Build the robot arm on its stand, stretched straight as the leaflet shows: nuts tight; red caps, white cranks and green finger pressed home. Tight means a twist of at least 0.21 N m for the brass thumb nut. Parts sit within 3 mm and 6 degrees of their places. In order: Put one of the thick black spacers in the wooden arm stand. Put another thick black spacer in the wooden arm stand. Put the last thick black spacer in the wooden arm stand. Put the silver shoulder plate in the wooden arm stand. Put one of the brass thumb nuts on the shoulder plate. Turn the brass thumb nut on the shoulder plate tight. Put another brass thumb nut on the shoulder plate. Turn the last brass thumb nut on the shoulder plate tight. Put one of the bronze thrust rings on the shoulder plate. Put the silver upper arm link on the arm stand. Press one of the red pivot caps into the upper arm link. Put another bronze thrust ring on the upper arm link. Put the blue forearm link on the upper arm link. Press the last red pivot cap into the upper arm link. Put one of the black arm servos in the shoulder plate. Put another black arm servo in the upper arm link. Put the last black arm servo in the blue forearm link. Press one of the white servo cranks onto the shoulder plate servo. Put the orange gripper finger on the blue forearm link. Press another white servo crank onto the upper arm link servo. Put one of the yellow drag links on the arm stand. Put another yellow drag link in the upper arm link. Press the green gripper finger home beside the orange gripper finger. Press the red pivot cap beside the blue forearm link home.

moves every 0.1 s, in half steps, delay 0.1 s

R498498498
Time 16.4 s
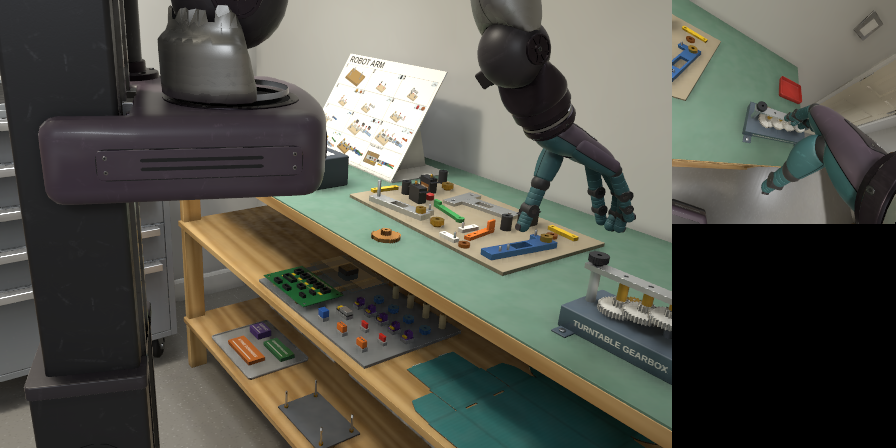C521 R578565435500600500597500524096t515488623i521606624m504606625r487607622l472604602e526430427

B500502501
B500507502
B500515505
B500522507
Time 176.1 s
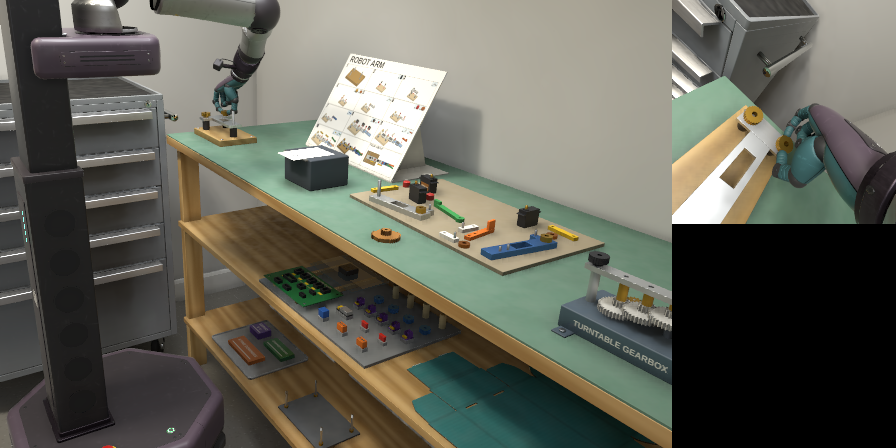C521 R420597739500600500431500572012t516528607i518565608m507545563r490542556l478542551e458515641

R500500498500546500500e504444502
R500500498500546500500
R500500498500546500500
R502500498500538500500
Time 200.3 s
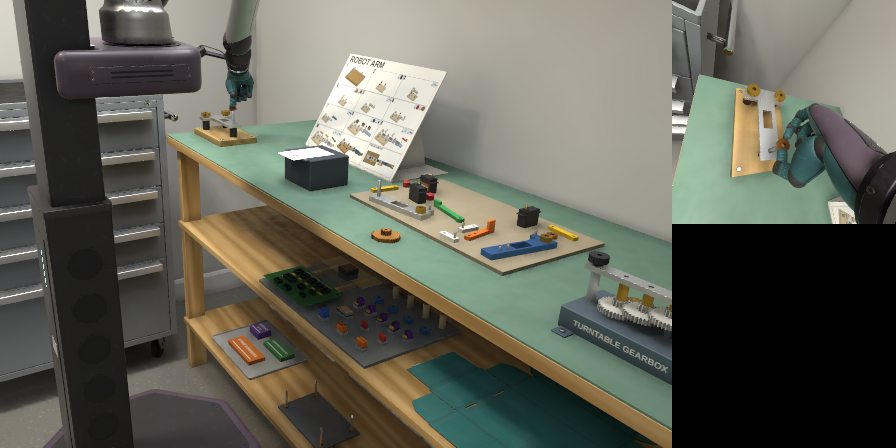C521 R431587709495600498493501600007t517531607i518562608m507545563r490543556l478541551e461476620

R498506498
R498508498
R500510498
hold
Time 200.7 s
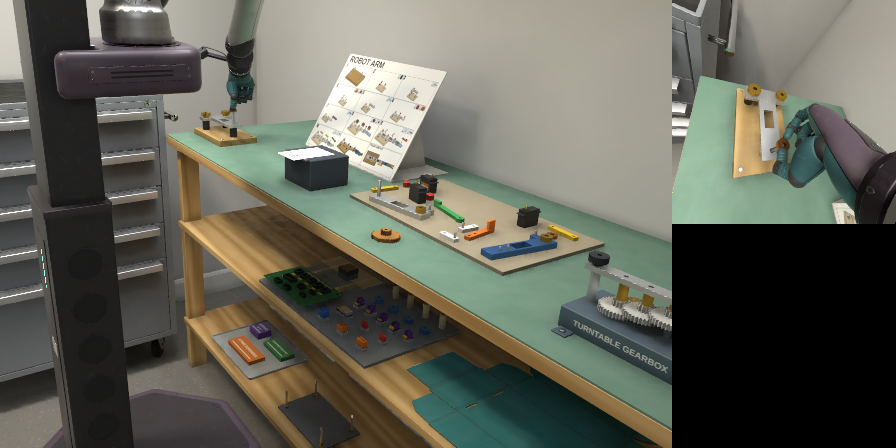C521 R431588709493600499493501600007t517531606i518562608m507545563r490543556l478541551e462478620

hold
hold
hold
R500504498504502500500e489496507
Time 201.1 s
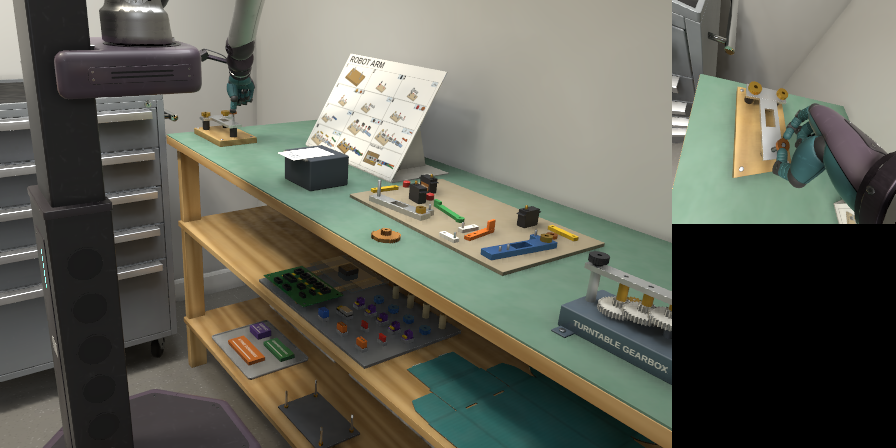C521 R431590709493600499493501600007t517531607i518562608m507545563r490543556l478541551e462479621

R498510498506502499500e479494513
R498520498506500499500e485506512
R498528498e499524508
R498532498
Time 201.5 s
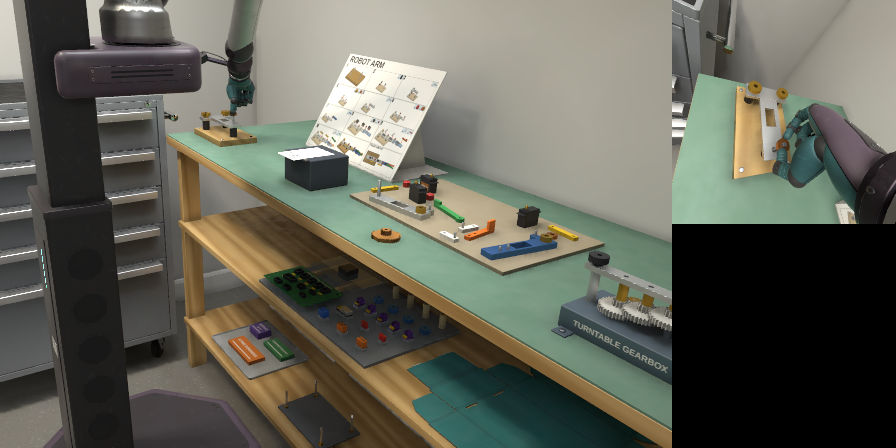C521 R431591709493600501493499600007t517531607i518562608m507545563r490543556l478541551e460478622

R500530498
R500524498
R500518498
hold
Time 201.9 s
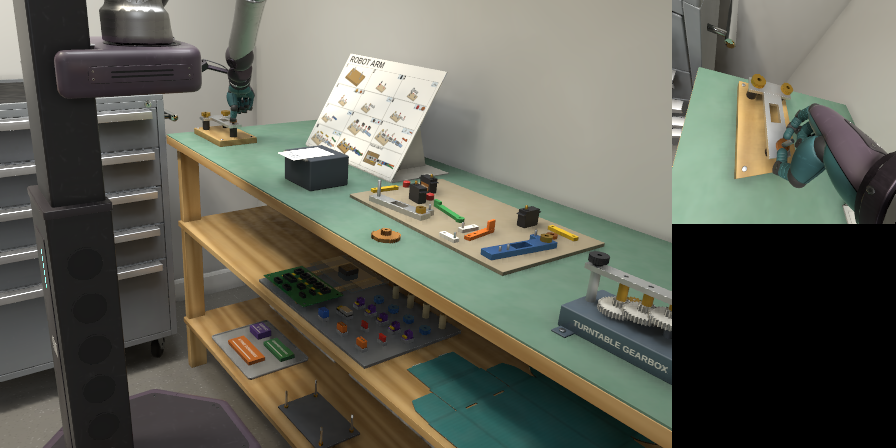C521 R431597709493600501493498600007t517531607i518562608m507545563r490543556l478541551e461483623

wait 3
Rt500503499i500497499
Rt500500501i500499500
Rt500498500i500502500
Rt500495500i500505500
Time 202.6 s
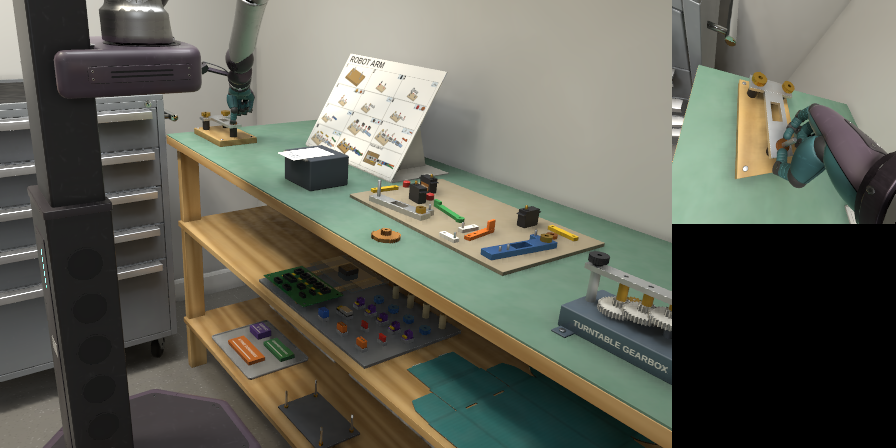C521 R431598709493600501493498600008t517530607i518562608m507545563r490543556l478541551e461484623

Rt499490501i499511500m500499503r500499502l500499502
Rt499490500m500499507r500497503l501497503
Rt500495499i499506500m500498507r500498506l500498505
Rt500499499m500500506r500499504l500499503
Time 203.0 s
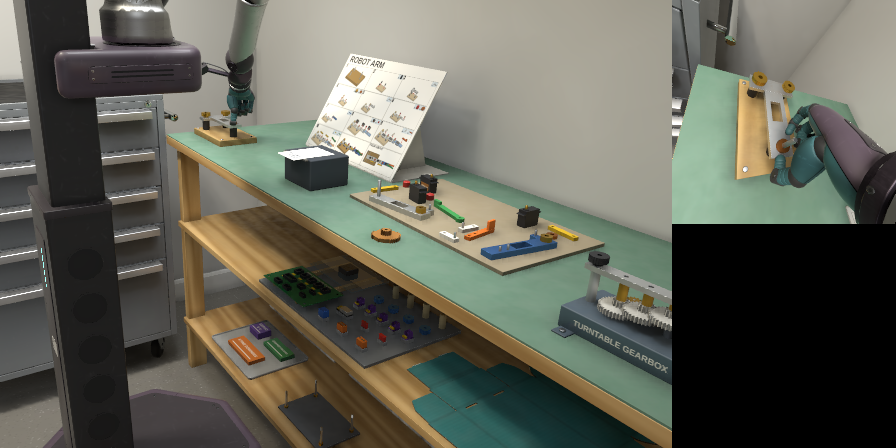C521 R431598709493600501493498600023t516520607i517572608m507544567r490541558l479539553e461484623

Rm500500505l500500502
Rt500501500r500500502l501500502
R498490496
R498472496m500500501r500500502
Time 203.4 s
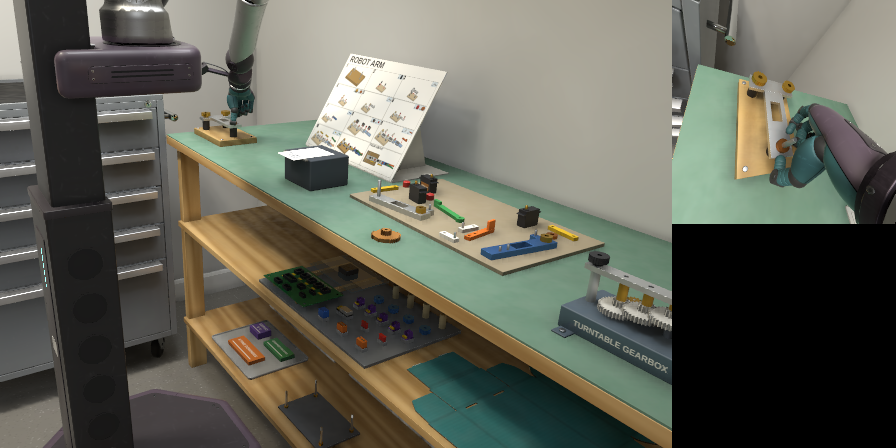C521 R431598709493600501493498600023t517520606i517573608m507543573r490540562l479539557e461484623

R498442496500500498500r500500502l500500502
R498410496r500500502
R503384490500504498500r500500502
R510370479500514498500
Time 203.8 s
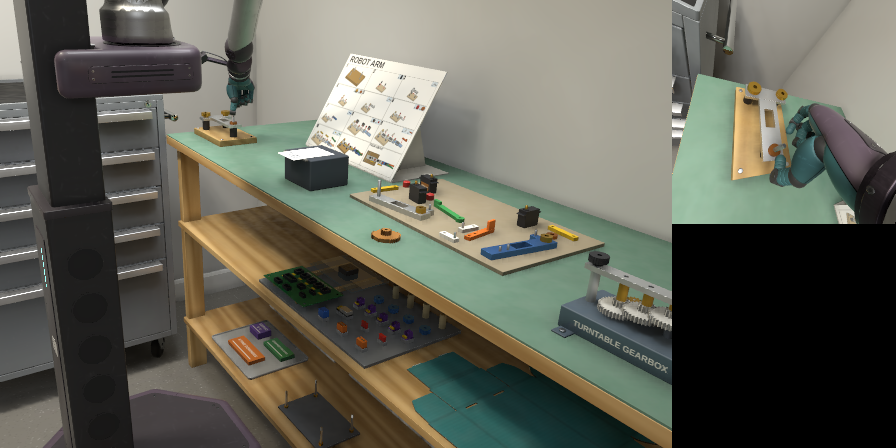C521 R431588710494600501493498600022t517521606i517573608m507543574r490540565l479539559e460478622

R522380463498524498500e486392453
R532406450498536498500e471396457
R543440439496544498500
R547466434496550500500
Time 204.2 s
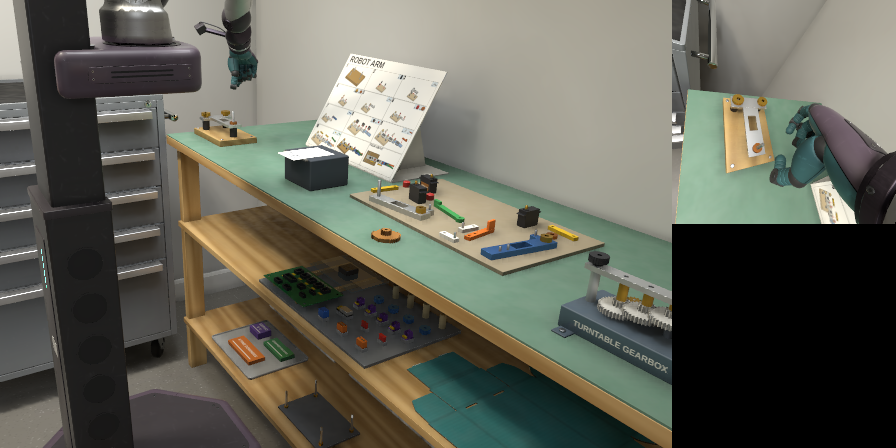C521 R435570704495600502507499600022t517521606i517573608m507543574r490540566l479539559e458460615

R549482434496552500500
R549490434498552498500
R549496434498550498500
R548498432498550498500
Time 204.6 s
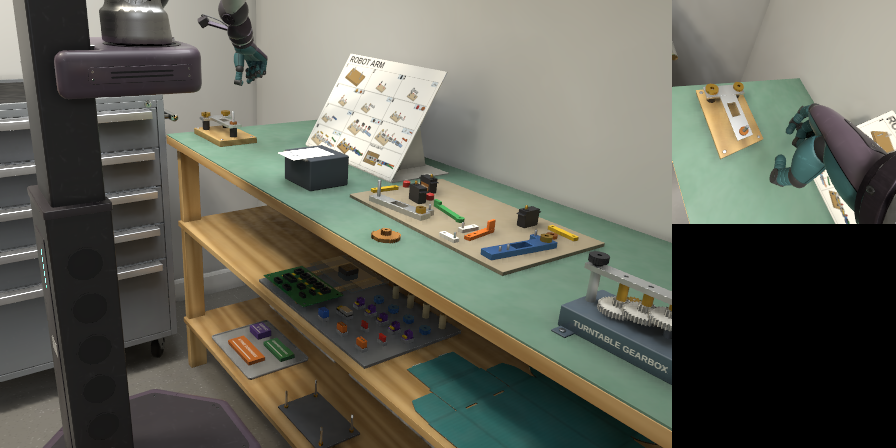C521 R443567694495600501535501594022t517521606i517573608m507543574r490540566l479539559e454450609

R549498434498552498500
R548498432498552498500
R549498434498552498500
R546498432498550498500
